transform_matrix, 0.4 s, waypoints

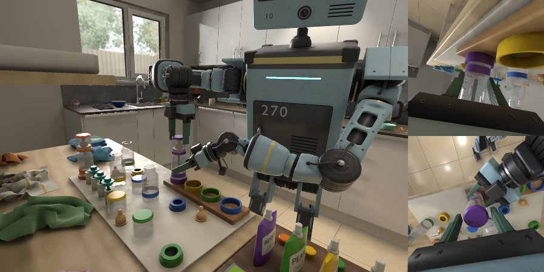R 332 -312 183, 1 0 -100, 25 97 0, 64. L 332 -311 75, 29 -81 -51, 95 32 1, 50. Base. Camera 907 128 380, -83 -49 -25, -51 86 3
right matrix: -0.967 0.253 0.011 0.332 0.253 0.968 -0.002 -0.312 -0.011 0.000 -1.000 0.183; gripper: 0.064
left matrix: -0.156 0.946 0.285 0.332 0.486 0.325 -0.811 -0.311 -0.860 0.012 -0.510 0.075; gripper: 0.050
base: 0.000 0.000 0.000

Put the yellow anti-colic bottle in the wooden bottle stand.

right matrix: -0.968 0.252 0.007 0.332 0.252 0.968 -0.001 -0.313 -0.007 0.001 -1.000 0.202
left matrix: -0.156 0.945 0.286 0.331 0.485 0.326 -0.811 -0.310 -0.860 0.012 -0.510 0.075; gripper: 0.072
